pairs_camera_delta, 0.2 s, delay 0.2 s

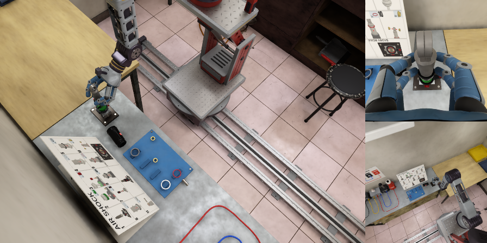R -355 -95 1089, -60 75 27, -71 -66 27, 34, tips 19 -25 147, 18 25 147, -18 26 147, -18 -26 147. Base. Camera 1907, 6 -43 -90

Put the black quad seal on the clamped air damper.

position x=+0 y=+2 z=+5 grip=+1 thumb thumb_x=+0 thumb_y=+1 thumb_z=-1 index index_x=+0 index_y=+0 index_z=+0 middle middle_x=+0 middle_y=-4 middle_z=+0 ring ring_x=+0 ring_y=+4 ring_z=-1 | base forward=+0 left=+0 turn_left=+0.0
